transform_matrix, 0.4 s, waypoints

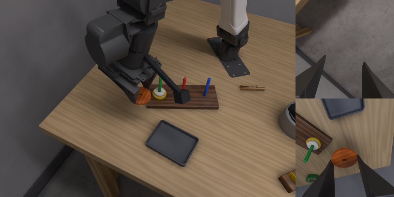R 398 -123 105, 17 -20 -97, 76 65 0, 49. L 397 296 110, -2 -1 -100, 2 100 -2, 75. Camera 469 224 534, -15 -60 -79, -97 24 1
right matrix: -0.627 0.761 0.167 0.398 0.735 0.648 -0.199 -0.123 -0.260 -0.002 -0.966 0.105; gripper: 0.049
left matrix: -0.999 0.021 -0.024 0.397 0.022 1.000 -0.015 0.296 0.024 -0.015 -1.000 0.110; gripper: 0.075

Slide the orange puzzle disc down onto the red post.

right matrix: -0.818 0.534 0.215 0.270 0.515 0.845 -0.142 -0.174 -0.257 -0.005 -0.966 0.117; gripper: 0.045
